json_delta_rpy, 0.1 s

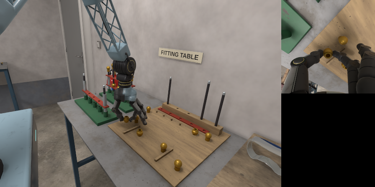R 547 360 58, 3 -2 -100, 77 -64 4, 25, tips 0 -26 175, 30 97 175, 0 23 178, -30 100 174. Camera 219 -256 466, 52 78 -36, 84 -54 4

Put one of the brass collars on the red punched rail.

{"arm": {"position": {"x": -0.1, "y": 0.3, "z": 22.1}, "grip": 0.07, "ring": {"ring_x": 0.0, "ring_y": -1.2, "ring_z": 0.5}}}
